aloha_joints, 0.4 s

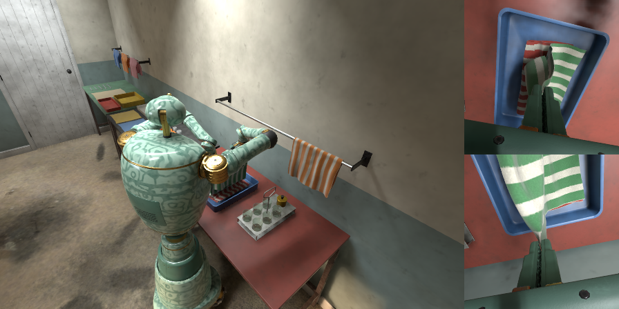R joints 106 31 -117 89 -110 81 -120, 535 -189 217, 12 -6 -99, 44 90 0, 2. L joints 110 -4 -112 110 -112 75 66, 316 -75 222, 12 -5 -99, 43 90 0, 2. Torso joints 400. Base. Camera -661 -631 1084, 76 34 -55, 42 -91 2
[1.917, -0.075, -1.949, 1.915, -1.948, 1.304, 1.159, 0.02, 1.842, 0.533, -2.045, 1.548, -1.926, 1.405, -2.099, 0.02, 0.400, 0.000, 0.000, 0.000]

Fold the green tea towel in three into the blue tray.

[1.864, -0.159, -1.972, 1.851, -1.984, 1.291, 1.204, 0.00, 1.811, 0.596, -2.069, 1.599, -1.963, 1.357, -2.076, 0.05, 0.400, 0.000, 0.000, 0.001]
